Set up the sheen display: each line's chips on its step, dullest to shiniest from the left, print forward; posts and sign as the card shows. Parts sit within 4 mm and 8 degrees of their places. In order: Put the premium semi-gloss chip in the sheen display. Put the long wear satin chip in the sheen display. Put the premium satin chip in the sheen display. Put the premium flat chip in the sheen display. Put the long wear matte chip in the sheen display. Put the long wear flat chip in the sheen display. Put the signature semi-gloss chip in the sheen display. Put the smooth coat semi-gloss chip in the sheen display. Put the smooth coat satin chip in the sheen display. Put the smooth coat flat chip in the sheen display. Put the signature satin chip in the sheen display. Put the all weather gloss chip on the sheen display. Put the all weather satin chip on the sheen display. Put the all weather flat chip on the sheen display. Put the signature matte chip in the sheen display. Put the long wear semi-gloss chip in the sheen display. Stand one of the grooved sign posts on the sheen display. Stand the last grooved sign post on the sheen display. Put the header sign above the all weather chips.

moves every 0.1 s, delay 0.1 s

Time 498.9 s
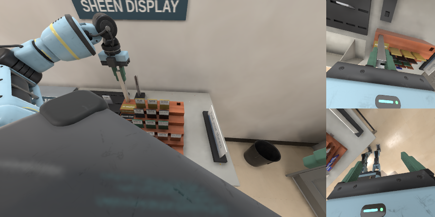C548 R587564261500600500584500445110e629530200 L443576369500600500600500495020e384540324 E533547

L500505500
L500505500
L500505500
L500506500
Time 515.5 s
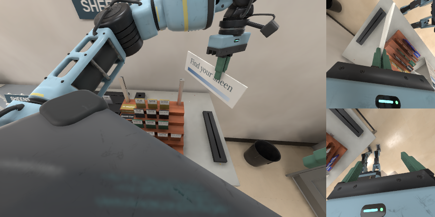C548 R587564261500600500584500445110e629530200 L544553336507599485410500456004e465519339 E533547

L456492524501474501500
L456495524501474501500
L457495524501474501500
L456496525501474501500
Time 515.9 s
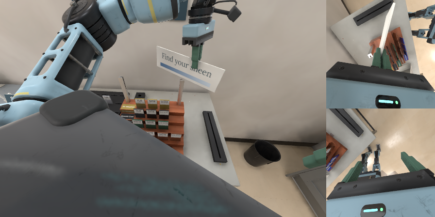C548 R587564261500600500584500445110e629530200 L523547348511599491438500422004e445518342 E533547

L456496525501475501500e461499497
L458496524500476501500e464499495
L462497521500478501500
L469502517501481501500
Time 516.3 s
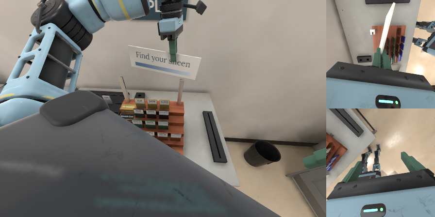C548 R587564261500600500584500445110e629530200 L503546359513599496472499404004e427518340 E533547

L476510513501486501500
L487513508501493500500
L495513503500497500500
L499508500
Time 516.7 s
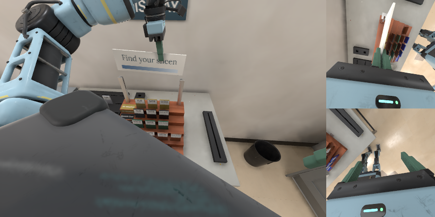C548 R587564261500600500584500445110e629530200 L493549365513599500493500400004e418521339 E533547

hold
hold
hold
L500501502
L500503503500501501500
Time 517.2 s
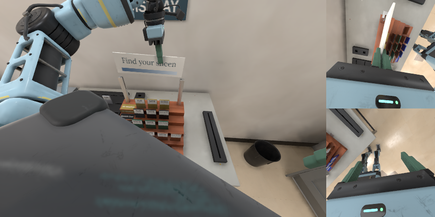C548 R587564261500600500584500445110e629530200 L492551365513599499494500400004e418522339 E533547

L500504502
L500505501
L500505500
L500504500
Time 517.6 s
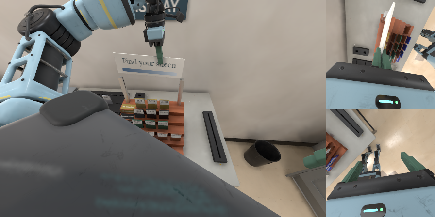C548 R587564261500600500584500445110e629530200 L492552365512599499494500400004e418522340 E533547

L500503500
L500504500
L501504500
L502503500
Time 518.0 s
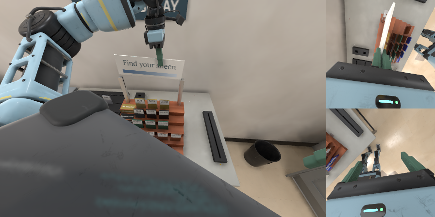C548 R587564261500600500584500445110e629530200 L493555366512599499493500400004e418523340 E533547

L503502499
L503502499
L503502500
L502502500500500499500
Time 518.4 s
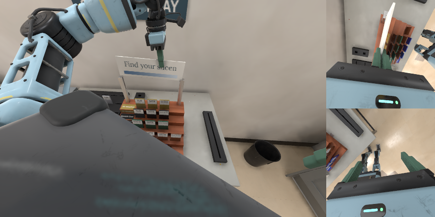C548 R587564261500600500584500445110e629530200 L494556365512599499494500400004e418524340 E533547

L501501500500500498500
L499501500500500498500
L499501500500500498500
L499501500
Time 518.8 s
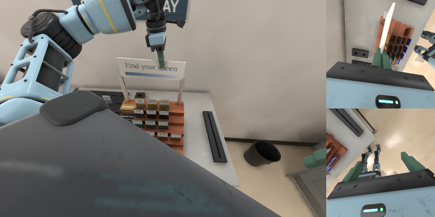C548 R587564261500600500584500445110e629530200 L494556365514599499494500400004e417524340 E533547

L499502500500500499500
L499503500500500498500
L499503500
L499503500
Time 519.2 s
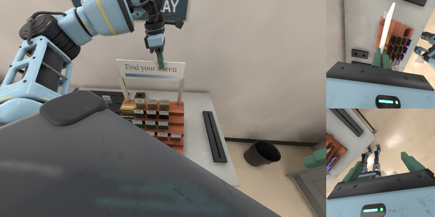C548 R587564261500600500584500445110e629530200 L494557365516599499494500400004e416525340 E533547

L499503500
hold
hold
hold
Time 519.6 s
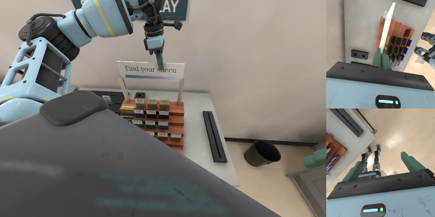C548 R587564261500600500584500445110e629530200 L493559366517599499494500400004e415526340 E533547

L499507499
L498515499500499500500
L498519499
L499519500499500500500
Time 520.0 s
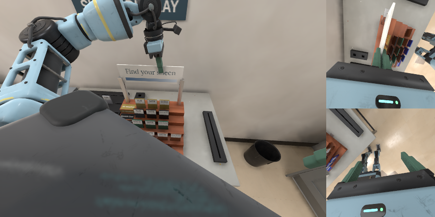C548 R587564261500600500584500445110e629530200 L493563365517599500495501400004e414528340 E533547

L500520500e496505499
L500519500
L500513499
L500511499500500500500
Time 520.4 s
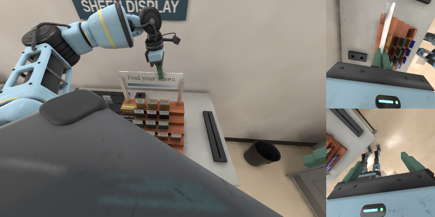C548 R587564261500600500583500445110e629530200 L493571366517599499494500400004e413530340 E533547

L500507500
L500506500
hold
hold
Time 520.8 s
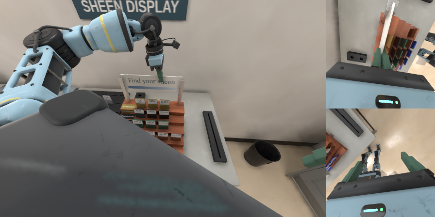C548 R587565261500600500584500445110e629530200 L493574366517598499494500400004e412532340 E533547

hold
L500502500500500500527
hold
hold
hold
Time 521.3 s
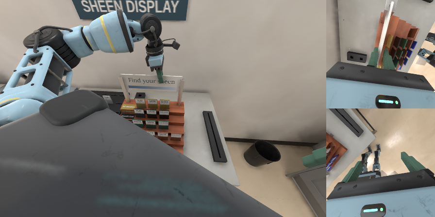C548 R587565261500600500584500445110e629530200 L493575366517599499494500400023e412532340 E533547

hold
hold
L500493500
L500483500
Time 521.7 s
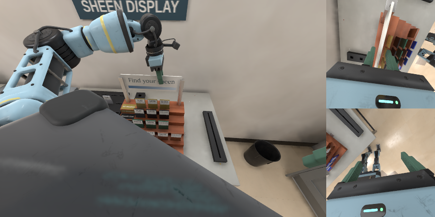C548 R587565261500600500584500445110e629530200 L493575366517598499494500400031e412532340 E533547

L493474495500500500506
L480471486
L467477477500500500511
L457490470
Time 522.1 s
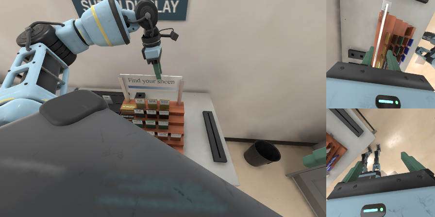C548 R587565261500600500584500445110e628530200 L491566364517598499494500400037e409530338 E533547

L454499467499500500508
L456502468
L462501472499500500505
L468501477
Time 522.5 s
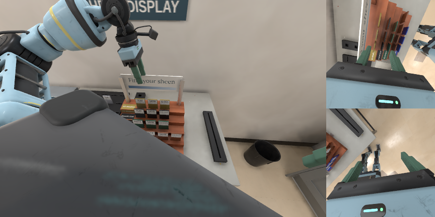C548 R587565261500600500584500445110e629530200 L470563349518598500495501400053e392534329 E533547

L476500483
L484501488
L491501493
L496500497
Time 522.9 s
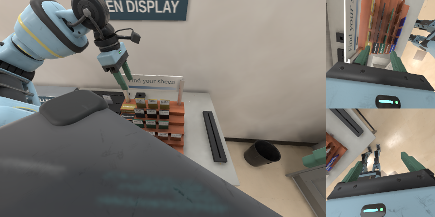C548 R587565261500600500584500445110e629530200 L459563342518598499495500400058e382539321 E533547

L499500499500500501503
L500500500
hold
hold
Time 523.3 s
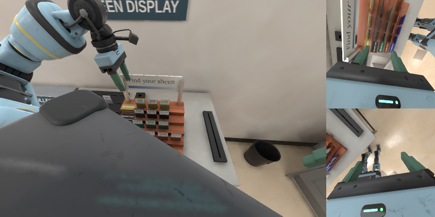C548 R587565261500600500583500445110e629530200 L458563341517599499494500400061e381539321 E533547

hold
hold
hold
hold
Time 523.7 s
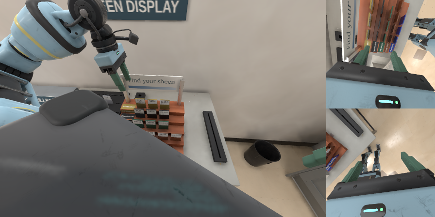C548 R587565261500600500584500445110e629530200 L458563341517599499494500400061e381539321 E533547

hold
hold
hold
